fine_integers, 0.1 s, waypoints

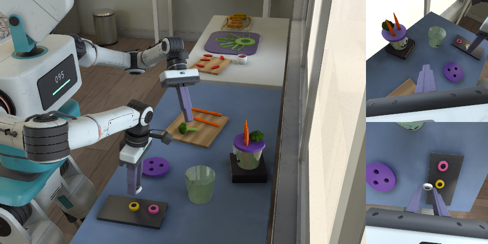R 384 -88 55, -14 -2 -99, -4 -100 2, 28. L 488 181 147, 34 -55 -76, -72 -67 17, 0. Base. Camera 779 -937 841, -23 82 -52, 97 25 -3
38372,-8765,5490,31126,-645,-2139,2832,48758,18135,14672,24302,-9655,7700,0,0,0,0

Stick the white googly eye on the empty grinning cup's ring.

39552,-7677,5600,31113,-681,438,2191,50727,15465,15137,24353,-11808,7115,0,32,-2,0
